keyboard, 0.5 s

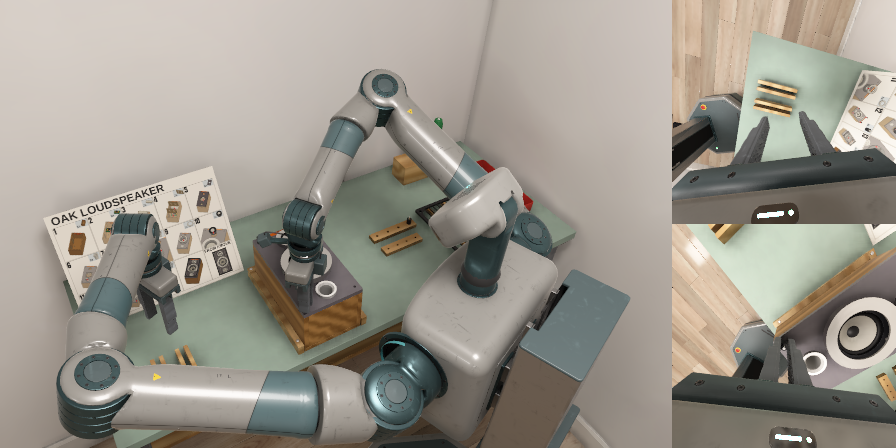R -48 1033 853, 0 100 0, 25 0 97, 12. L -355 1004 780, 0 100 0, -80 0 60, 56. Base. Camera 1990, 1 68 74, 100 -2 0

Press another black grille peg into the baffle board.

R> a1 z13
